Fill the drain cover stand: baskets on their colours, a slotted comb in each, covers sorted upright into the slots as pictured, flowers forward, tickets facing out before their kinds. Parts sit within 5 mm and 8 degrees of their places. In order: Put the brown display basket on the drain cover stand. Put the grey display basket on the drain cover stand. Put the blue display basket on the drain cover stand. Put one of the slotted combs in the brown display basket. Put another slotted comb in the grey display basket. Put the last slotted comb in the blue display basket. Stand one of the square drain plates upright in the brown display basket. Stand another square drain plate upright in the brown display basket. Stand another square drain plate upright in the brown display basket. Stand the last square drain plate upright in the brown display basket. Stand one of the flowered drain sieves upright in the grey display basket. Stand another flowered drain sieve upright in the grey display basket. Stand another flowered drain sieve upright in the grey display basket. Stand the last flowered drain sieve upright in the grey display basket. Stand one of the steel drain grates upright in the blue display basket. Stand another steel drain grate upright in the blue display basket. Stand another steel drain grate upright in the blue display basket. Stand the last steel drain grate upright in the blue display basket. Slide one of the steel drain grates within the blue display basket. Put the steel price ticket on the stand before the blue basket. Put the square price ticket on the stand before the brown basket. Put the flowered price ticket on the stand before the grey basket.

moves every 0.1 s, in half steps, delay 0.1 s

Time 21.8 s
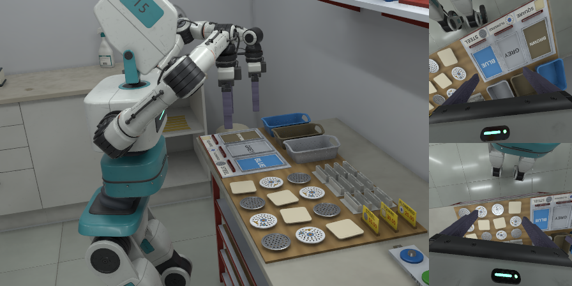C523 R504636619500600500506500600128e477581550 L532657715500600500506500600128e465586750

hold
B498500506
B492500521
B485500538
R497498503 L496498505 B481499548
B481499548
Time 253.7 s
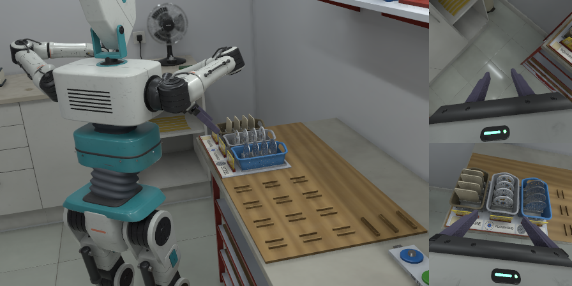C523 R490681727563577513521500402128e509604683 L393662779519591538590500456060e308594733

hold
hold
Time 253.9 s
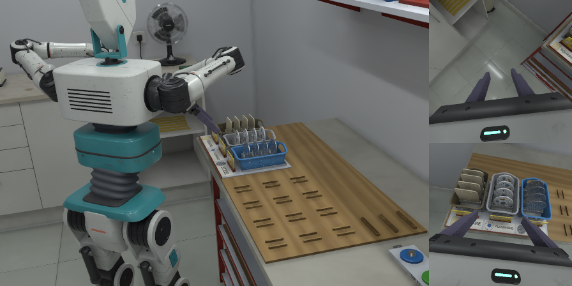C523 R490681727563577513521500402128e509604683 L393662779519591538590500456060e308594733

done
